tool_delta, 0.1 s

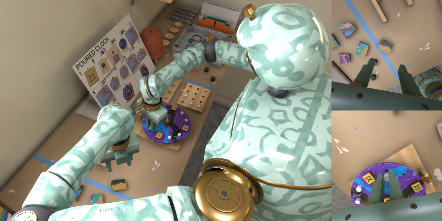R 11 792 615, 1 100 0, -74 1 68, 11. L -81 710 399, -1 100 0, 92 1 39, 50. Base. Camera 867, 6 75 66, 100 -9 0

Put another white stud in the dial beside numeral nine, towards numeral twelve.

R501500505499501500496 L500501500 B500500500
